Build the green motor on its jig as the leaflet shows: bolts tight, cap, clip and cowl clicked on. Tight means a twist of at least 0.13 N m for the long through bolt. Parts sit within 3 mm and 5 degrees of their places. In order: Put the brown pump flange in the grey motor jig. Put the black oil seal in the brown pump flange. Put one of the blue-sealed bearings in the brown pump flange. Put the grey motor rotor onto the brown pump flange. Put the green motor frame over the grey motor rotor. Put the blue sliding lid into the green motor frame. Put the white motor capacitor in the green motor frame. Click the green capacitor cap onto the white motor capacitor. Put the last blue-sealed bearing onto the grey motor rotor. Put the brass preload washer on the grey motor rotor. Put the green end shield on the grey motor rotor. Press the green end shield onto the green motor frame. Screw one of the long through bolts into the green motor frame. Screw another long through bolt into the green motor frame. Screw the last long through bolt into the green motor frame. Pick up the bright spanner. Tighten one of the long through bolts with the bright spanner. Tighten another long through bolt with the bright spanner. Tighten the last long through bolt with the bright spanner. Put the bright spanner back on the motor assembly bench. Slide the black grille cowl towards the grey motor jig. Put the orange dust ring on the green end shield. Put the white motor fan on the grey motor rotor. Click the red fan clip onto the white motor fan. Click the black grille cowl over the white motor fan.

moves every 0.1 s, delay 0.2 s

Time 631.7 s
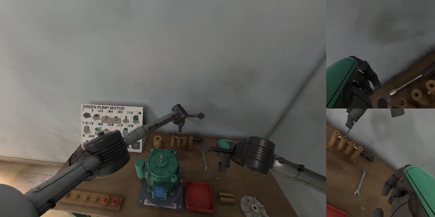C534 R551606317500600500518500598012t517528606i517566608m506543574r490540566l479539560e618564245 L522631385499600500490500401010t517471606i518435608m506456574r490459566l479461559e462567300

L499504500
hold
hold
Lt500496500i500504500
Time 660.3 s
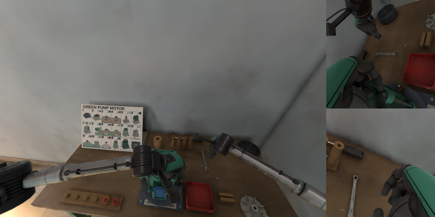C534 R561636347500600500543500590012t517528606i517566608m506543574r490540566l479539560e604578258 L507618309500600500423500437000t516463606i524445608m507456576r490459568l479460561e404576282

hold
Lt496503501i503493503
Lt494505501i505491503
hold
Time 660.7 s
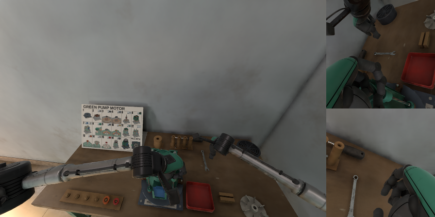C534 R561636347500600501543500590012t517528606i517566608m506543574r490540566l479539560e604578258 L507619308500600500423500437000t513460605i523452604m507456576r490459568l479460561e404576282

Lt500504500i502493502
Lt505503500i496495501
Lt509503500i492496500
Lt509502500i492498500
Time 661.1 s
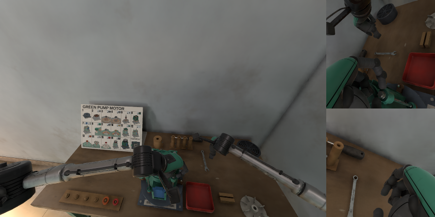C534 R561636347500600500543500590012t517528606i517566608m506543574r490540566l479539560e604578257 L507619309500600500423500437002t510466605i526441608m507456576r490459568l479460561e404576282

Lt506499499i496502499
Lt502494498i499508498
Lt501489496i502512495
Lt498489496i502512495
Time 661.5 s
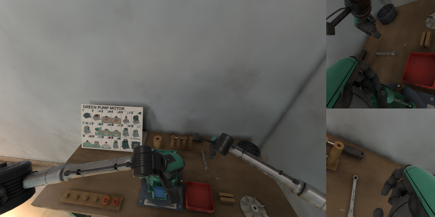C534 R561636347500600500543500590012t517528606i517566608m506543574r490540566l479539560e604578258 L507619309500600500423500437001t519465605i519442607m507456576r490459568l479460561e404576282

hold
hold
hold
Lt499489494i503512493
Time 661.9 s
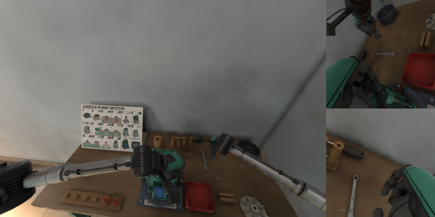C534 R561636347500600500543500590012t517528606i517566608m506543574r490540566l479539560e604578258 L507619309500600501423500437000t518464606i518443608m507456576r490459568l479460561e404576282

Lt499488494
Li499512493
Lt501488495
hold
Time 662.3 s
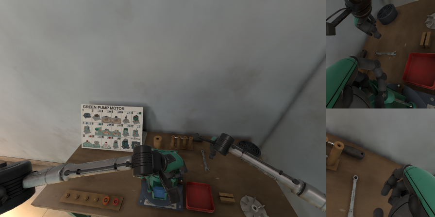C534 R561636347500600500543500590012t517528606i517566608m506543574r490540566l479539560e604578258 L507619309500600500423500437000t513463605i526447607m507456576r490459568l479460561e404576282

Lt498499500i499499500
Lt497502500i501497500
Lt496503500i502495500
Lt498503500
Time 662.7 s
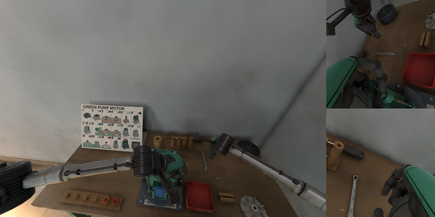C534 R561636347500600500543500590012t517528606i517566608m506543574r490540566l479539560e604578258 L507619308500600500423500437000t511462605i526447607m507456576r490459568l479460561e404576282

Lt503503500i498496500
L500500499t508503500i493496500
Lt510503500i491497500
Lt507500500i494500500
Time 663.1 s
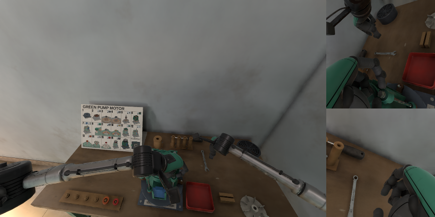C534 R561636347500600500543500590012t517528606i517566608m506543574r490540566l479539560e604578258 L507619309500600500423500437003t512466605i524440607m507456576r490459568l479460561e404576282

Lt503496499i498506499
Lt501490497i501511496
Lt501488496i502512495
Lt498490496i502511495
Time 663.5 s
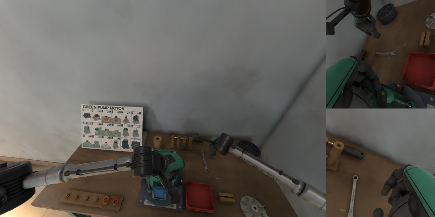C534 R561636347500600500543500590012t517528606i517566608m506543574r490540566l479539560e604578258 L507619308500600500423500437001t519465605i518442607m507456576r490459568l479460561e404576282

hold
Lt499490495i502511494
Lt499489495
Li502512494
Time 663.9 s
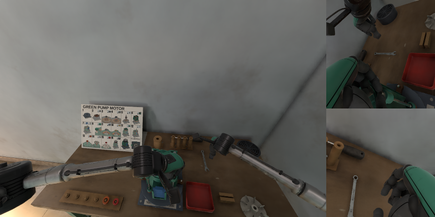C534 R561636347500600500543500590012t517528606i517566608m506543574r490540566l479539560e604578258 L507619308500600500423500437000t517464606i518443608m507456576r490459568l479460561e404576282

Lt499488495
L499501501
hold
Lt500488494i503512494
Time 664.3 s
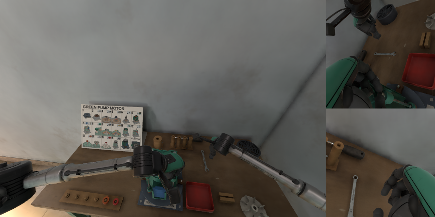C534 R561636347500600500543500590012t517528606i517566608m506543574r490540566l479539560e604578258 L507619308500600501423500437000t515463606i518443609m507456576r490459568l479460561e404576282

Lt494500500i508502499
Lt493502500i507499499
Lt495503500
Lt500503500i499495500
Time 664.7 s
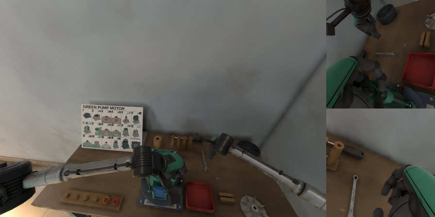C534 R561636347500600500543500590012t517528606i517566608m506543574r490540566l479539560e604578258 L507619309500600501423500437000t510463606i526445608m507456576r490459568l479460561e404576282

Lt506503500i495496500
Lt509503500i491496500
Lt509502500i493499500
Lt505498499i496503499
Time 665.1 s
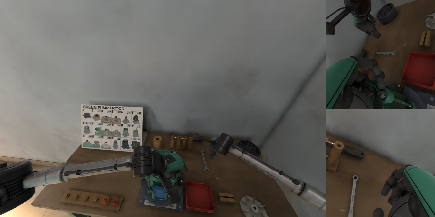C534 R561636347500600500543500590012t517528606i517566608m506543574r490540566l479539560e604578258 L507619309500600500423500437003t512466606i524440608m507456576r490459568l479460561e404576282

Lt502492497i500509497
Lt501488495i502513495
Lt498490496i502512495
hold
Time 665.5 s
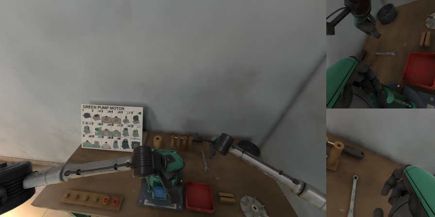C534 R561636347500600500543500590012t517528606i517566608m506543574r490540566l479539560e604578258 L507619309500600500423500437001t519465605i518443607m507456576r490459568l479460561e404576282

Lt498489495
hold
Lt499488494i503512493
hold
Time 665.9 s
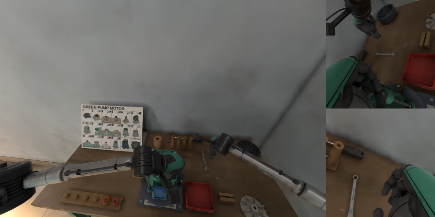C534 R561636347500600500543500590012t517528606i517566608m506543574r490540566l479539560e604578258 L507619308500600500423500437000t516464606i518443608m507456576r490459568l479460561e404576282

Lt500488494i500512493
Lt501488495
Lt502488495
Lt498500500i499499500
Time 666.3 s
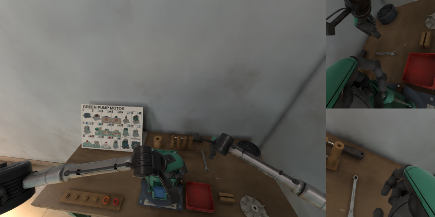C534 R561636347500600500543500590012t517528606i517566608m506543574r490540566l479539560e604578258 L507619308500600500423500437000t512462606i526447607m507456576r490459568l479460561e404576282

Lt497503500i502496500
Lt497504500i503495500
Lt499503500i501495500
Lt504503500i496496500
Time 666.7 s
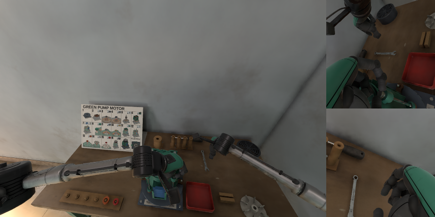C534 R561636347500600500543500590012t517528606i517566608m506543574r490540566l479539560e604578258 L507619309500600500423500437000t509463605i527445607m507456576r490459568l479460561e404576282

Lt509503500i492496500
Lt510502500i492497500
Lt506500500i495501500
L500500500t503495498i499507498
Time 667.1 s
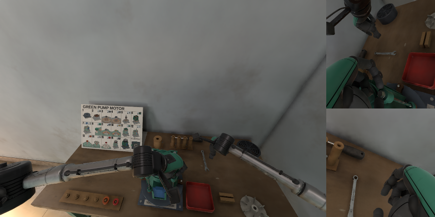C534 R561636347500600500543500590012t517528606i517566608m506543574r490540566l479539560e604578258 L507619309500600500423500437005t516467605i520439607m507456576r490459568l479460561e404576282

Lt501490496i502512496
Lt501488496i502512496
Lt498490496i501511495
hold
